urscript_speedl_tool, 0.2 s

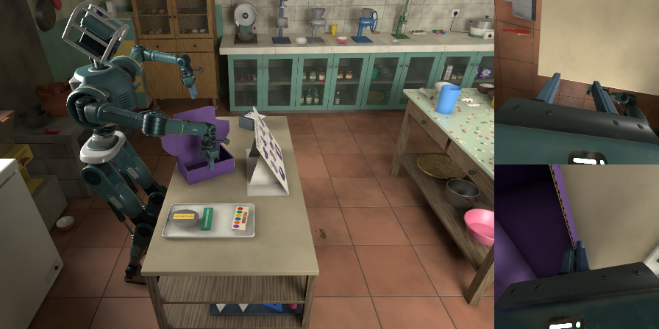R -188 916 1352, 0 100 -1, 47 -1 -88, 3. L -329 765 1919, 20 98 -1, -4 -1 -100, 60. Base. Camera 980, -1 55 83, 100 1 0

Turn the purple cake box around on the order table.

speedl(in_tool([-0.141, 0.041, 0.001, -0.02, 0.01, 1.47]), a=5) # right
rq_move(255) # right
speedl(in_tool([0.000, 0.000, 0.000, 0.00, 0.00, 0.00]), a=5) # left
rq_move(116) # left
set_base([0.000, 0.000, 0.00])
